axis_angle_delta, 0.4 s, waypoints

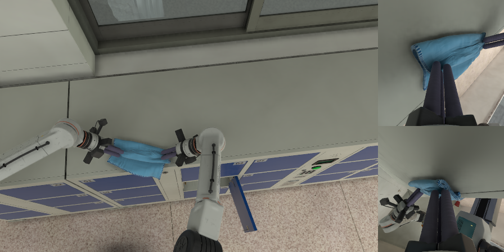R 664 -286 1024, -6 74 -67, 6 -67 -74, 9. L 666 -100 1025, 0 -57 -82, 0 -82 57, 9. Camera 343 -408 2153, 37 3 -93, 6 -100 0

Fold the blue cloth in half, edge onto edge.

right position: 0.0 0.0 0.0; gripper: 0.0
left position: 0.9 0.0 1.9; rotation: 0.63 0.72 -0.29 0.1; gripper: 0.4
